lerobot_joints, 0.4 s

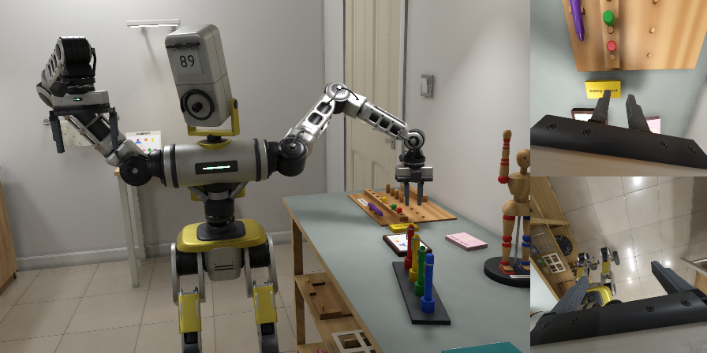R joints 8 139 27 102 -33 105 -151, 282 -289 398, 0 0 -100, 0 -100 0, 110. L joints 49 145 -95 97 -56 59 -74, -7 637 92, 0 0 -100, 25 97 0, 28. Torso joints 332. Base. Camera 1336 -9 559, -96 11 -24, 13 99 -5
{"right_j1.pos": 7.8, "right_j2.pos": 138.9, "right_j3.pos": 26.8, "right_j4.pos": 101.6, "right_j5.pos": -32.6, "right_j6.pos": 104.8, "right_j7.pos": -151.2, "right_grip.pos": 100, "left_j1.pos": 48.6, "left_j2.pos": 144.7, "left_j3.pos": -95.0, "left_j4.pos": 96.9, "left_j5.pos": -55.9, "left_j6.pos": 59.2, "left_j7.pos": -73.7, "left_grip.pos": 26, "t1.pos": 331.9, "forward.pos": 0.0, "left.pos": 0.0, "turn_left.pos": 0.0}

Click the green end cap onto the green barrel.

{"right_j1.pos": 8.0, "right_j2.pos": 138.8, "right_j3.pos": 26.7, "right_j4.pos": 101.8, "right_j5.pos": -32.6, "right_j6.pos": 104.8, "right_j7.pos": -151.1, "right_grip.pos": 100, "left_j1.pos": 35.7, "left_j2.pos": 146.7, "left_j3.pos": -106.8, "left_j4.pos": 94.9, "left_j5.pos": -34.2, "left_j6.pos": 49.3, "left_j7.pos": -96.7, "left_grip.pos": 26, "t1.pos": 332.5, "forward.pos": -0.1, "left.pos": 0.0, "turn_left.pos": 0.0}
